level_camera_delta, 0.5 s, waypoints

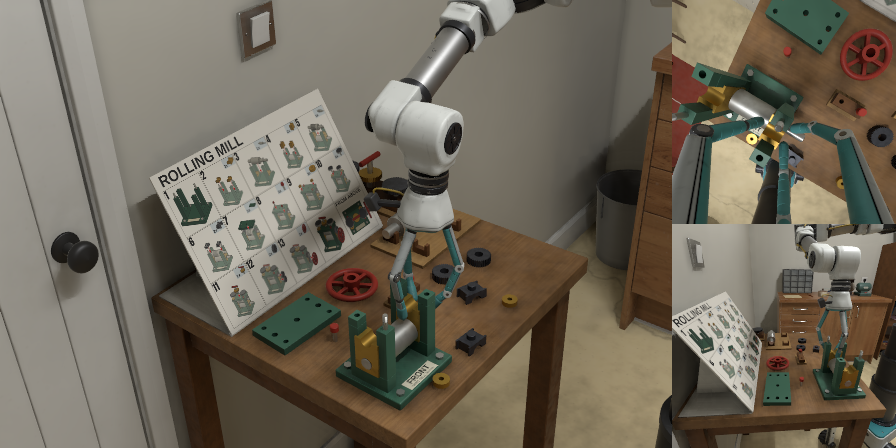R 82 877 1130, -8 99 -8, 64 11 76, 38, tips 0 -41 200, 16 9 200, -16 9 199. Base. Camera 972, -3 54 84, 100 6 0

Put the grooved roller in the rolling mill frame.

R506417555502531500499t500500500i500500500m500500500 B500500500
